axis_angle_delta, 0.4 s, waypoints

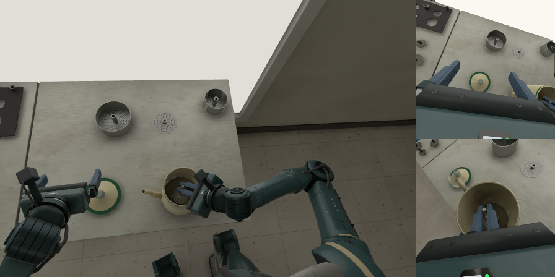R 385 14 153, 50 47 -73, 69 -72 0, 8. L 479 269 271, 66 -13 -74, -20 -98 0, 110. Base. Camera 269 89 899, 30 -25 -92, -35 -93 14

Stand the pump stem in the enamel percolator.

right position: 0.0 0.0 0.0; rotation: 0.32 0.95 0.00 0.5; gripper: 2.2
base: 0.0 0.0 0.0
